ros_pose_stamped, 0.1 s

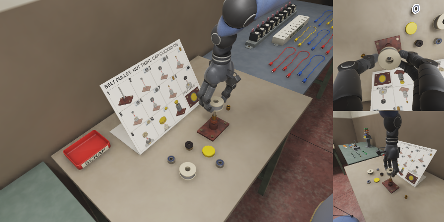R 589 -245 147, 1 0 -100, 35 94 1, 48, tips 0 -35 176, 15 35 178, -15 35 178. Base. Camera 277 385 743, 49 -55 -67, -78 -62 -7
pose: {position: {x: 0.5892, y: -0.2454, z: 0.1470}, orientation: {x: 0.179, y: 0.984, z: 0.002, w: 0.006}}
gripper: {position: 0.0483}
thumb: {thumb_x: 0.0000, thumb_y: -0.0354, thumb_z: 0.1763}
index: {index_x: 0.0152, index_y: 0.0354, index_z: 0.1780}
middle: {middle_x: -0.0152, middle_y: 0.0354, middle_z: 0.1780}
base: {forward: 0.0000, left: 0.0000, turn_left: 0.000}

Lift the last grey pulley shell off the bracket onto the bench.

pose: {position: {x: 0.5868, y: -0.2403, z: 0.1796}, orientation: {x: 0.179, y: 0.984, z: 0.001, w: 0.005}}
gripper: {position: 0.0337}
thumb: {thumb_x: 0.0000, thumb_y: -0.0228, thumb_z: 0.1734}
index: {index_x: 0.0152, index_y: 0.0247, index_z: 0.1760}
middle: {middle_x: -0.0152, middle_y: 0.0247, middle_z: 0.1760}
